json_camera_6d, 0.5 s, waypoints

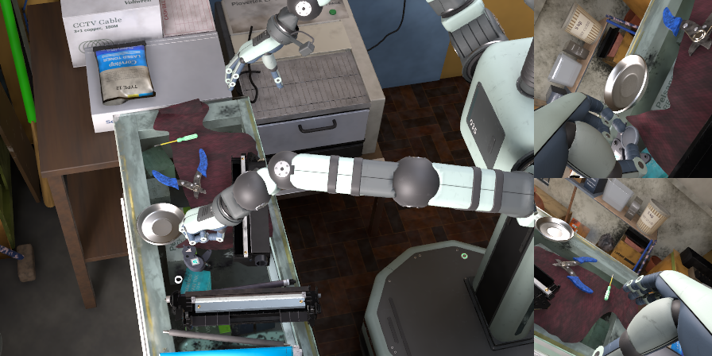R -24 -190 1808, -1 78 63, -100 3 -5, 81, tips 13 -11 103, 17 89 104, 3 89 106, -10 90 103. L -125 120 1735, -2 66 75, 99 9 -5, 11, tips 15 -23 90, 14 -55 92, 6 -37 54, -8 -35 49. Camera 1500, 2 -59 -80
{"right": {"position": [-0.024, -0.190, 1.808], "rotation": [0.056, 0.631, -0.774, -0.998, 0.030, -0.049], "gripper": 0.081, "thumb": [0.013, -0.011, 0.103], "index": [0.017, 0.089, 0.104], "middle": [0.003, 0.089, 0.106], "ring": [-0.010, 0.090, 0.103]}, "left": {"position": [-0.125, 0.120, 1.735], "rotation": [0.099, -0.747, 0.657, 0.995, 0.089, -0.050], "gripper": 0.011, "thumb": [0.015, -0.023, 0.090], "index": [0.014, -0.055, 0.092], "middle": [0.006, -0.037, 0.054], "ring": [-0.008, -0.035, 0.049]}}

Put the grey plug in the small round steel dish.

{"right": {"position": [-0.024, -0.190, 1.808], "rotation": [0.057, 0.632, -0.773, -0.998, 0.030, -0.049], "gripper": 0.081, "thumb": [0.013, -0.011, 0.103], "index": [0.017, 0.089, 0.105], "middle": [0.004, 0.090, 0.106], "ring": [-0.011, 0.091, 0.102]}, "left": {"position": [-0.125, 0.116, 1.728], "rotation": [0.100, -0.748, 0.657, 0.995, 0.089, -0.049], "gripper": 0.000, "thumb": [0.015, -0.026, 0.089], "index": [0.015, -0.049, 0.090], "middle": [0.006, -0.037, 0.054], "ring": [-0.008, -0.035, 0.049]}}
